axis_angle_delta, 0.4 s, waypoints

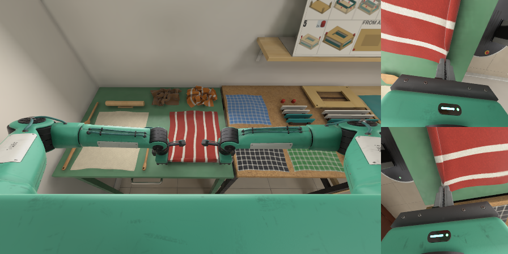R 412 -152 812, 1 -1 -100, 100 -2 1, 3. L 411 124 810, 0 0 -100, -100 0 0, 3. Base. Head 0 55. Camera 127 0 1507, 57 0 -82, 0 -100 0

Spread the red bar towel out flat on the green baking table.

right position: -1.1 0.0 -0.8; rotation: 0.02 1.00 0.00 0.6; gripper: 0.4
left position: -1.1 0.1 -0.8; rotation: 0.02 0.99 0.11 0.5; gripper: 0.4
base: 0.0 0.0 0.0
